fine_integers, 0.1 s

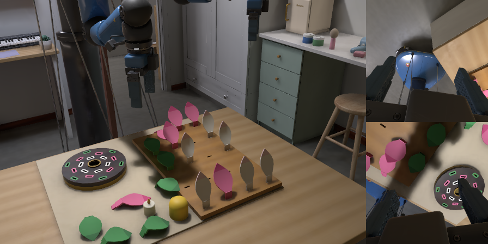R 315 -441 210, 0 0 -100, 0 -100 0, 94. L 571 22 277, 0 0 -100, 0 -100 0, 94. Base. Camera 653 -1279 581, -24 86 -45, 97 25 -3
31511,-44067,21039,-31409,5,3,9400,57056,2189,27697,-31404,2,-39,9400,0,0,0

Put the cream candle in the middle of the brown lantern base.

31564,-44010,21044,-31415,6,-5,9400,57121,2236,27658,-31402,3,-33,9400,-256,-1074,478
